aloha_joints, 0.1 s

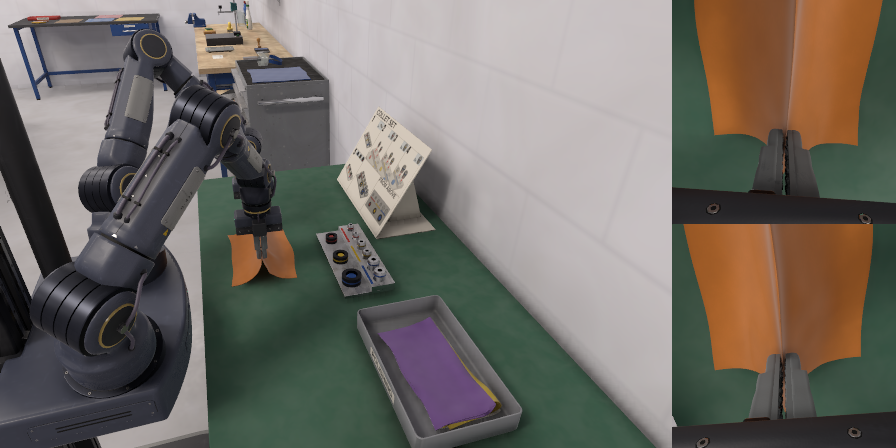R joints -47 65 5 83 -23 50 -18, 361 185 931, 0 0 -100, 100 -9 0, 3. L joints 49 28 28 113 -48 43 -83, 376 374 932, 0 0 -100, -100 8 0, 2. Torso joints 594. Base. Camera 258 -803 1596, 25 82 -51, 96 -29 0
[0.852, 0.496, 0.483, 1.972, -0.839, 0.756, -1.448, 0.02, -0.824, 1.139, 0.089, 1.447, -0.398, 0.869, -0.306, 0.02, 0.594, 0.000, 0.000, 0.000]

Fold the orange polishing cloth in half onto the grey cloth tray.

[0.870, 0.415, 0.533, 1.959, -0.746, 0.834, -1.517, 0.01, -0.830, 1.078, 0.106, 1.435, -0.384, 0.946, -0.324, 0.05, 0.594, 0.000, 0.000, 0.000]
